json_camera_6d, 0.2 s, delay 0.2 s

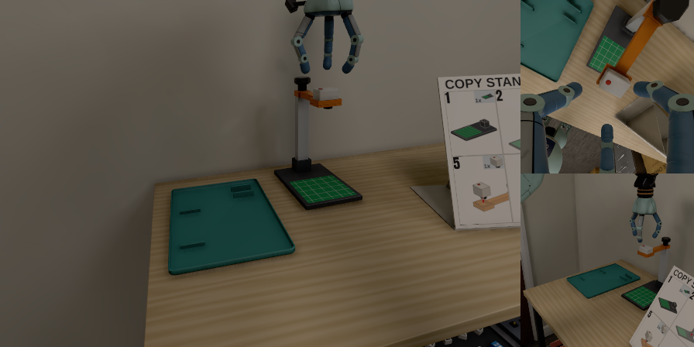R 133 -218 647, 4 91 40, 96 -15 25, 74, tips 0 -44 146, 40 23 146, -39 22 146. Base. Camera 355, -4 -92 -39
{"arm": {"position": [0.133, -0.218, 0.647], "rotation": [-0.286, -0.377, 0.881, 0.957, -0.152, 0.246], "gripper": 0.074, "thumb": [0.000, -0.044, 0.146], "index": [0.040, 0.023, 0.146], "middle": [-0.039, 0.022, 0.146]}, "base": [0.000, 0.000, 0.000]}

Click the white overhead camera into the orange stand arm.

{"arm": {"position": [0.141, -0.224, 0.574], "rotation": [-0.286, -0.374, 0.882, 0.957, -0.151, 0.246], "gripper": 0.075, "thumb": [0.000, -0.046, 0.146], "index": [0.040, 0.023, 0.146], "middle": [-0.040, 0.023, 0.146]}, "base": [0.000, 0.000, 0.000]}
